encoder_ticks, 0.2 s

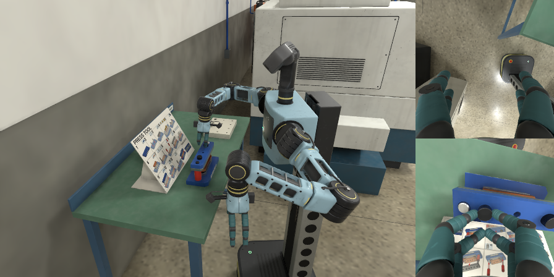R joints 77 58 -76 125 -100 94 161, 410 -193 1001, 10 -1 -99, 10 100 0, 20, tips 18 -18 131, 19 19 131, -19 7 127, -19 -6 127. L joints 122 110 -99 119 -89 113 -79, 299 481 1081, 0 0 -100, 0 -100 0, 112, tips 19 66 131, 19 -66 131, -19 -66 131, -19 66 131. Torso joints 734. Base. Camera 379 1137 1738, 0 -88 -47, -100 1 -3
2925,2711,1179,3469,914,3119,3876,20,18,-18,131,19,19,131,-19,7,127,-19,-6,127,3430,3295,916,3403,1034,3331,1143,112,19,66,131,19,-66,131,-19,-66,131,-19,66,131,734,0,0,2048

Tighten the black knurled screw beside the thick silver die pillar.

2917,2708,1184,3467,909,3124,3900,5,19,-6,127,19,1,124,-19,2,125,-19,-1,125,3429,3296,913,3404,1032,3328,1143,112,19,66,131,19,-66,131,-19,-66,131,-19,66,131,736,0,0,2048
